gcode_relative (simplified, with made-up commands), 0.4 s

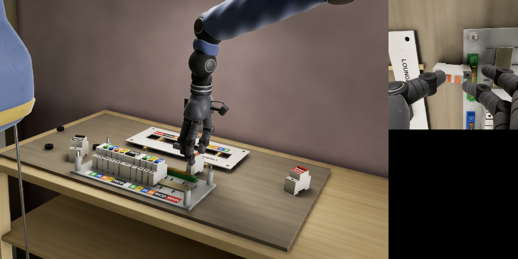R 628 -365 97, 5 -1 -100, -98 18 -5, 41, tips 0 -23 174, 15 55 178, -15 26 176. Base. Camera -532 -772 598, 89 32 -33, 37 -93 8

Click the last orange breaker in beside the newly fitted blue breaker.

G91 G1 X-1.1 Y-0.2 Z2.0 A0.0 B0.0 C0.0 S24.5
M100 (thumb) 0.0 4.5 -1.9
